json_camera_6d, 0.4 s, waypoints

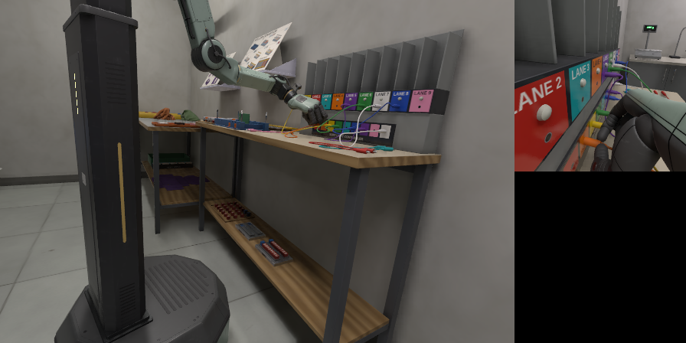R 272 -199 1083, 49 80 35, 48 9 -87, 0, tips 19 43 129, 24 66 133, 8 54 76, -13 52 67. Base. Camera 934, 7 -97 -23
{"arm": {"position": [0.272, -0.199, 1.083], "rotation": [0.730, -0.596, 0.334, 0.476, 0.093, -0.875], "gripper": 0.000, "thumb": [0.019, 0.043, 0.129], "index": [0.024, 0.066, 0.133], "middle": [0.008, 0.054, 0.076], "ring": [-0.013, 0.052, 0.067]}, "base": [0.000, 0.000, 0.000]}

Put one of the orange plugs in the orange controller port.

{"arm": {"position": [0.240, -0.213, 1.073], "rotation": [0.624, -0.608, 0.491, 0.684, 0.121, -0.720], "gripper": 0.005, "thumb": [0.020, 0.037, 0.129], "index": [0.023, 0.073, 0.131], "middle": [0.008, 0.053, 0.082], "ring": [-0.013, 0.050, 0.072]}, "base": [0.000, 0.000, 0.000]}
